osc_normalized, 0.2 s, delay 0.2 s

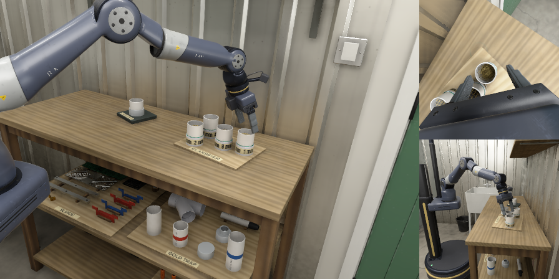R 488 -585 117, 19 -32 -93, -86 -51 0, 78. Base. Camera -478 -554 490, 91 8 -42, 12 -99 7

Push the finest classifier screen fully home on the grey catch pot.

[0.040, -0.001, -0.130, -0.011, -0.006, 0.000, -0.42, 0.000, 0.000, 0.000]
